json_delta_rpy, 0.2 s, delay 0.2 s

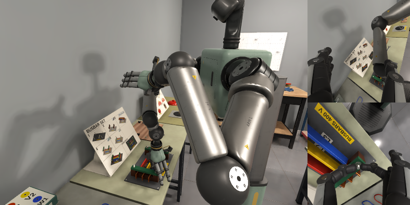R 359 -11 901, -2 1 -100, -51 86 2, 7, tips 0 -14 129, 23 80 144, 0 11 130, -23 83 143. L 434 49 1381, 37 -85 -37, -88 -21 -42, 126, tips 0 76 145, 23 -74 147, 0 -74 147, -23 -74 147. Base. Camera 395 782 1548, -2 -95 -31, -100 2 1

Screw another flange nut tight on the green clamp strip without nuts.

{"right": {"rotation": {"roll": 0.0, "pitch": 0.0, "yaw": -0.3}, "grip": 0.00, "ring": {"ring_x": 0.0, "ring_y": -1.6, "ring_z": 0.3}}}
